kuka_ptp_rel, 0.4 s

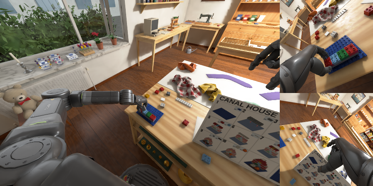R joints 117 49 -75 105 -94 94 -131, 464 -197 425, 0 0 -100, 99 12 0, 59, tips 15 -4 124, 15 97 125, 6 43 75, -10 40 66, -22 39 60. L joints 61 58 -78 118 39 -58 52, 453 197 45, 0 -1 -100, -96 29 -1, 28, tips 15 -24 124, 24 -67 125, 7 -67 125, -10 -43 56, -22 -42 51. Torso joints 279. Base. Head 25 42. Camera 92 36 593, 64 31 -70, 42 -91 -2

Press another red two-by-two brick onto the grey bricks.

R: PTP_REL {A1 -3.17, A2 12.14, A3 -1.73, A4 8.69, A5 -5.40, A6 1.44, A7 7.15}
R: GRIP(32.5)
R: SET_thumb({thumb_x 0.7, thumb_y 14.6, thumb_z -15.7})
R: SET_index({index_x 0.6, index_y -13.6, index_z -15.3})
L: PTP_REL {A1 2.80, A2 1.29, A3 0.64, A4 1.89, A5 3.46, A6 -2.06, A7 -0.73}
L: GRIP(36.8)
L: SET_thumb({thumb_x -0.2, thumb_y 7.3, thumb_z 0.3})
L: SET_index({index_x 0.2, index_y -7.4, index_z 0.3})
L: SET_middle({middle_x 0.2, middle_y -7.4, middle_z 0.4})
L: SET_ring({ring_x 0.0, ring_y 1.1, ring_z 2.1})
L: SET_little({little_x -0.2, little_y 0.5, little_z 1.5})
